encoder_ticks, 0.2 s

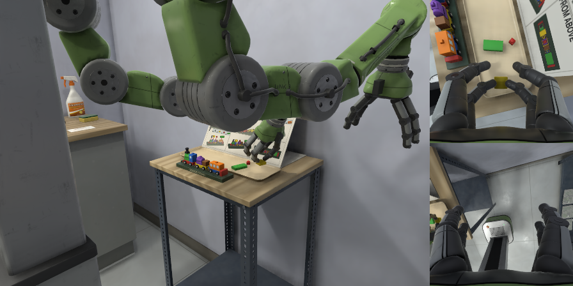R joints 13 12 62 47 126 150 -150, 592 -289 204, 14 9 -99, -19 -97 -12, 126, tips 18 -74 147, 18 74 147, -18 74 147, -18 -74 147. L joints -30 17 46 31 106 126 -33, 571 60 72, 13 49 -86, 97 -25 1, 37, tips 18 27 147, 18 -27 147, -18 -16 144, -18 16 144. Torso joints 773. Base. Camera -179 -492 389, 67 68 -28, 70 -71 -4
2201,2182,2752,2578,3480,3753,339,126,18,-74,147,18,74,147,-18,74,147,-18,-74,147,1709,2244,2568,2402,3249,3477,1676,37,18,27,147,18,-27,147,-18,-16,144,-18,16,144,773,0,0,2048

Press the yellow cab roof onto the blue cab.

2200,2181,2752,2579,3480,3753,340,126,18,-74,147,18,74,147,-18,74,147,-18,-74,147,1746,2132,2699,2435,3199,3552,1593,37,18,27,147,18,-27,147,-18,-1,137,-18,-1,137,773,0,0,2048
